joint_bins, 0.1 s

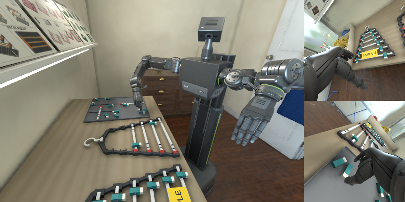R joints 98 86 -122 124 102 -39 -42, 372 -263 43, 0 0 -100, 38 92 1, 37, tips 12 6 105, 12 73 105, 5 36 62, -9 34 56, -18 33 50. L joints 27 103 -12 119 91 -65 28, 437 400 270, 0 0 -100, -100 0 0, 81, tips 13 10 103, 18 -89 104, 3 -90 105, -11 -90 102, -24 -88 86. Torso joints 690. Base. Camera 874 490 523, -57 -70 -42, -78 62 4

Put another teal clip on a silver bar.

127 128 128 128 128 129 128 115 128 128 128 128 128 128 128 128 128 128 128 128 128 128 128 128 128 128 128 128 128 128 255 128 128 128 128 128 128 128 128 128 128 128 128 128 128 128 128 128 128 128
